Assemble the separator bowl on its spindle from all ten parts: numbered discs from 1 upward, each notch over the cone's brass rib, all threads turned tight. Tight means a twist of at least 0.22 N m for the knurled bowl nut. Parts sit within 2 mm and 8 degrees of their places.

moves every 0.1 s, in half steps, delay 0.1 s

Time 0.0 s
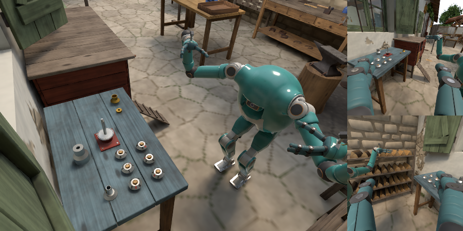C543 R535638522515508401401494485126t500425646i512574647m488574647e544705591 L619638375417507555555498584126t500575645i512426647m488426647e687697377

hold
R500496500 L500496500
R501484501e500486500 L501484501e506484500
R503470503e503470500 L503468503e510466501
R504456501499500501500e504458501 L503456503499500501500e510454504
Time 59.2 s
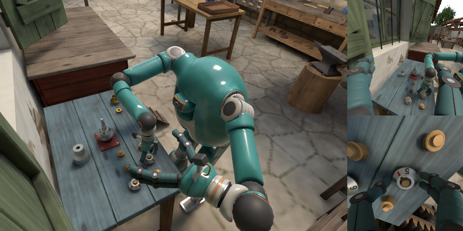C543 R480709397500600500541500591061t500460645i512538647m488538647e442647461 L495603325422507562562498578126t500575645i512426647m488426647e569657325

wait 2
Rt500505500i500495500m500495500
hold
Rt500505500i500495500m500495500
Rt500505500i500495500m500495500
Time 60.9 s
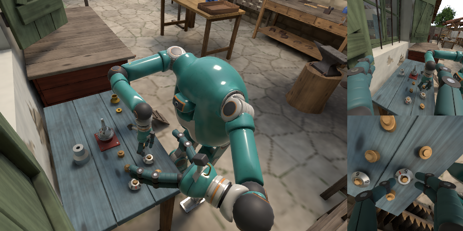C543 R475695400500600500535500594039t500472645i512528646m488528646e439640464 L495603324422506562562498578126t500575645i512426647m488426647e569657325

R462454519
Rm500501500
R501502499t500499500
R503502497t500495500i500504500m500505500
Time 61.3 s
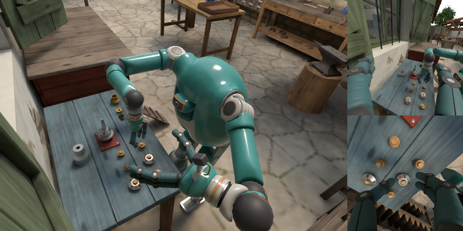C543 R468686403501600500530500595043t500470646i512530647m488529647e435634470 L495603325422507562562498578126t500575645i512426647m488426647e569657325

R515514493500504500500t500491500i500509500m500509500
R531534483500508500500i500508500
R549560473500512500500
R558572467500514500500
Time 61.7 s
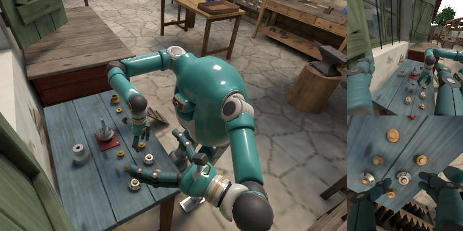C543 R472691400500600500534500594058t500462646i512537647m488537647e437636467 L495603325422507562562498578126t500575645i512426647m488426647e569657325

R541560476500512500500
R520540488500508500500
R506520497
R501506499500502500500
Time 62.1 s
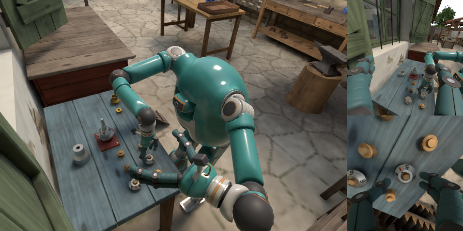C543 R480702396500600500540500591060t500461646i512538647m488538647e442643460 L495603325422507562562498578126t500575645i512426647m488426647e569657325

R500500500
hold
hold
hold
R500506500
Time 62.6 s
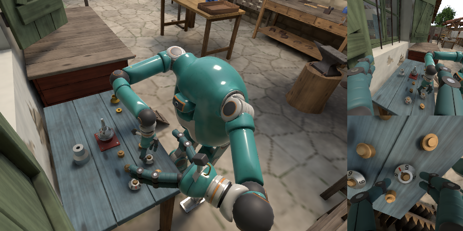C543 R480703396500600500541500591060t500461646i512538647m488538647e442643460 L495603325422507562562498578126t500575645i512426647m488426647e569657325

R500514500
R500526500
R500534500
R500530500
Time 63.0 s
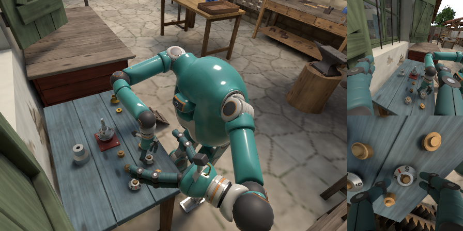C543 R480708396500600500541500591060t500461646i512538647m488538647e442646460 L495603325422507562562498578126t500575645i512426647m488426647e569657325

R500518500
R500508500
hold
hold
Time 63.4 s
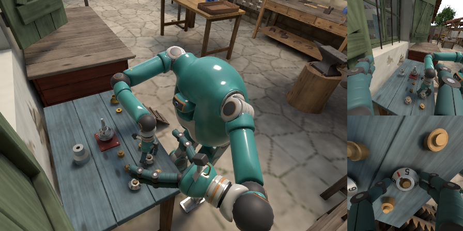C543 R480710396500600500541500591060t500461646i512538647m488538647e442648460 L495603325422507562562498578126t500575645i512426647m488426647e569657325

Rt500504500i500496500m500496500
Rt500505500i500495500m500495500
Rt500505500i500495500m500495500
Rt500505500i500495500m500495500
Rt500502500i500499500m500498500
Rt500502499
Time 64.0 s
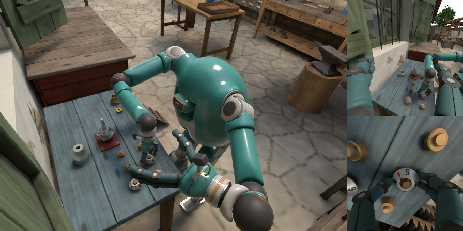C543 R480710396500600500541500591053t500465646i512534647m488534647e442648460 L495603325422507562562498578126t500575645i512426647m488426647e569657325

hold
hold
hold
R500492500t500505499i500496499m500497499
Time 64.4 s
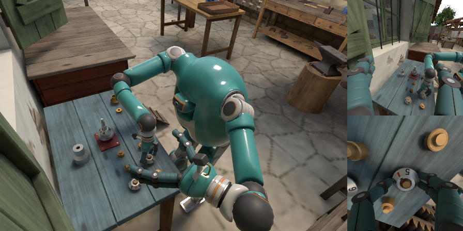C543 R480710396500600500541500591053t500465645i512535647m488534647e442648460 L495603325422507562562498578126t500575645i512426647m488426647e569657325

R500480500t500506499m500496499
R492458503500498500500t500506499i500496499m500495499
R483438509500494500500
R465420519500488500500
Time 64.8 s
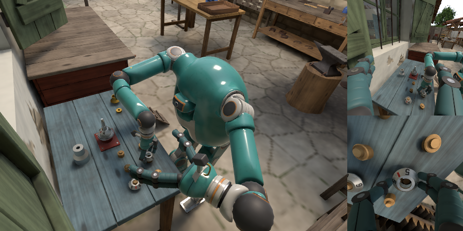C543 R479704397500600500540500592052t500465645i512534646m488534647e441645461 L495603325422506562562498578126t500575645i512426647m488426647e569657325

R445408530500484500500
R424402540499480501500
R411404548499478501500
R404412552500476500500
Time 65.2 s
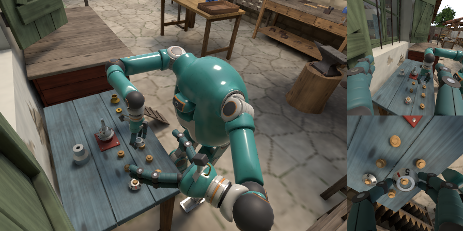C543 R466684404500600499528501596052t500465645i512534646m488534647e436634469 L495603325422506562562498578126t500575645i512426647m488426647e569657325

R402426552500476500500
R402446552500478500500
R402466552500478500500
R403484551501476501500
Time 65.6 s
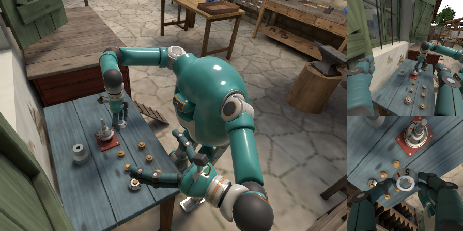C543 R442669416501600499509501600052t500465645i512534646m488534647e429626489 L495603325422506562562498578126t500575645i512426647m488426647e569657325

R407498549501476501500
R421510540500478500500
R440520530499478501500
R462538519500476503500
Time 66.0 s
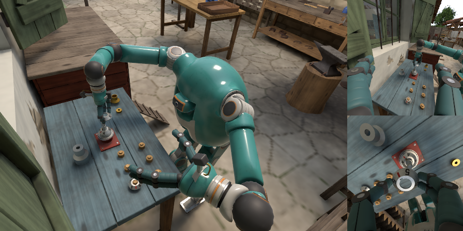C543 R427670425501600499494501600052t500465645i512534646m488534647e428627497 L495603325422507562562498578126t500575645i512426647m488426647e569657325

R480554512501476501500
R492566503500478500500
R497564500499482501500
R501548499499486501500
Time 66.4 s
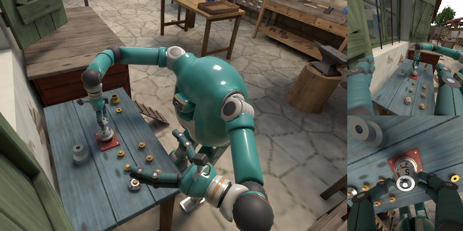C543 R422683427501600499476501597052t500465645i512534646m488534647e427634501 L495603325422507562562498578126t500575645i512426647m488426647e569657325

R503530500500492500500
R500514500500496500500
hold
hold
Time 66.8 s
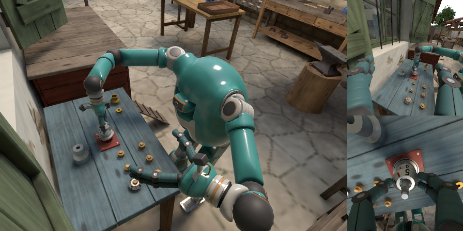C543 R423687427501600499472501596052t500465645i512534646m488534647e427636501 L495603325422507562562498578126t500575645i512426647m488426647e569657325

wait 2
R500504500
R500512500500502500500
R500524500
R500532500
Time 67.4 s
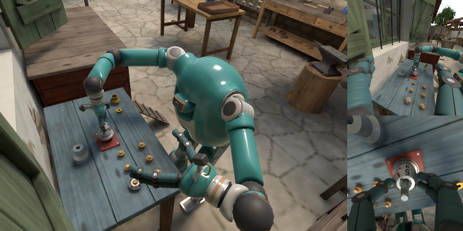C543 R423689427501600499473501596052t500465645i512534646m488534647e427638502 L495603325422507562562498578126t500575645i512426647m488426647e569657325

R500530500
R500522500t500504500i500497500m500497500
R500512500t500501500i500499500m500499500
R500506500t500499500i500501500m500501500
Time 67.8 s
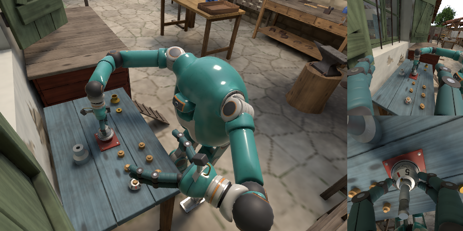C543 R423695427501600499473501596052t500465645i512534646m488534647e428640502 L495603325422507562562498578126t500575645i512426647m488426647e569657325

Rt500498500i500502500m500502500
Rt500497500i500503500m500503500
Ri500503500m500503500
hold
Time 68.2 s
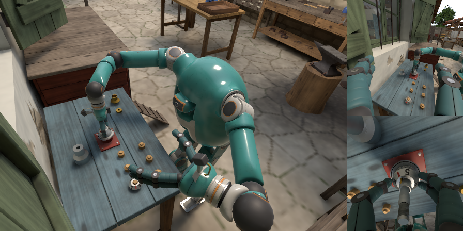C543 R423695427501600499473501596056t500463645i512536646m488536647e427640502 L495603325422507562562498578126t500575645i512426647m488426647e569657325

Rt500499500i500502500
R500492500t500499500m500501500
R500478500
R500458500
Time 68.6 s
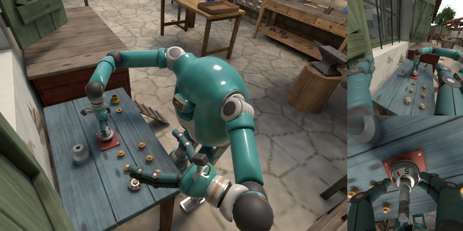C543 R423694427501600499473501596060t500461645i512538646m488538647e427640502 L495603325422507562562498578126t500575645i512426647m488426647e569657325

R501440499
R504420496500498500500
R508408489500496500500
R520410474500494500500
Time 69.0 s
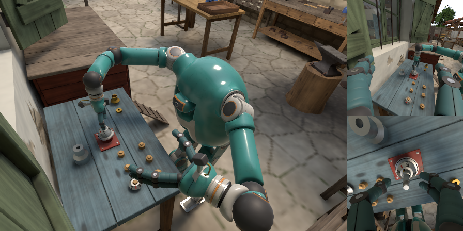C543 R423679426501600498472502596060t500461645i512538646m488538647e427634501 L495603325422507562562498578126t500575645i512426647m488426647e569657325

R533422454500492500500e511444449
R547440434503490500500e516442432
R559460420501490501500e522458418
R563492413500492500500
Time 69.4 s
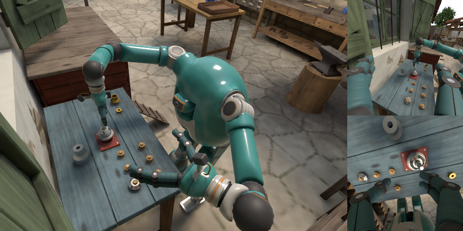C543 R431664415501600499466501594060t500461645i512538646m488538647e430622491 L495603325422507562562498578126t500575645i512426647m488426647e569657325

R564510409500492500500
R566540410500490500500
R567558409500490500500
R567580409500492500500
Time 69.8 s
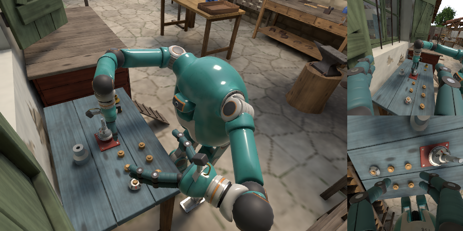C543 R445669396500600500460500591060t500461645i512538646m488538647e436622471 L495603325422507562562498578126t500575645i512426647m488426647e569657325

R564594409499492501500
R563598410499490501500
R564598412500490500500
R557586422500492500500
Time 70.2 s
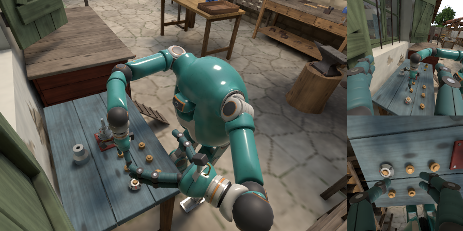C543 R459688376500600501453499588060t500461645i512538646m488538647e447631452 L494603325422507562562498578126t500575645i512426647m488426647e569657325

R546572436497494500500
R531550457497494500500
R518532473
R507512487
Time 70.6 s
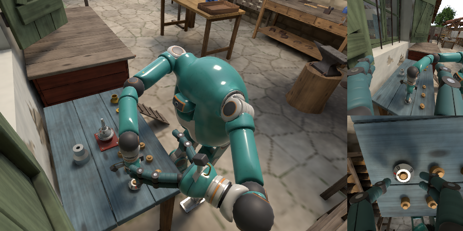C543 R468702364500600501449500586060t500461645i512538646m488538647e462639439 L495603325422507562562498578126t500575645i512426647m488426647e569657325

hold
R500500500
hold
hold
hold
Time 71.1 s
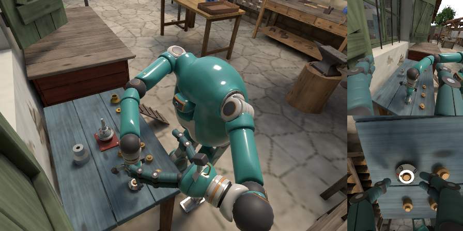C543 R468703363500600500449500586060t500461645i512538646m488538647e464640437 L495603325422507562562498578126t500575645i512426647m488426647e569657325

R499506501
R499514501
R499526501
R497532500
R497528500
